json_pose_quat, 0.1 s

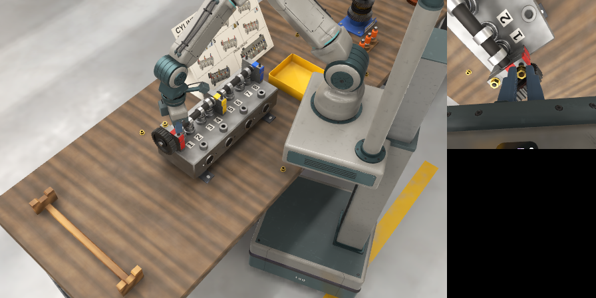R 481 299 224, 0 0 -100, -64 77 0, 12. Base. Camera 25 1101 1312, 22 -57 -80, -93 -36 0
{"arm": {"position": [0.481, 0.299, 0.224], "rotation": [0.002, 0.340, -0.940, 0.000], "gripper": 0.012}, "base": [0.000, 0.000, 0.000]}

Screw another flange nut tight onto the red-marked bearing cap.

{"arm": {"position": [0.481, 0.299, 0.220], "gripper": 0.007}}
